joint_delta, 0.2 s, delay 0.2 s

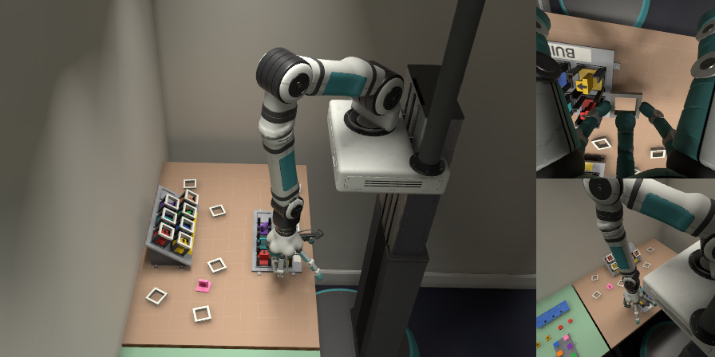R joints -39 59 132 -1 -10 -5, 285 182 921, 0 0 -100, 72 69 0, 97, tips 0 -119 127, 111 -36 129, 17 25 148, 12 -17 93, -28 -10 148. Torso joints 961. Base. Camera 360 1300 2219, -1 -76 -65, -100 0 3

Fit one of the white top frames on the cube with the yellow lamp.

R586489567516446476485t500500500i500500500m490492495r500500500l511507495 B500500500
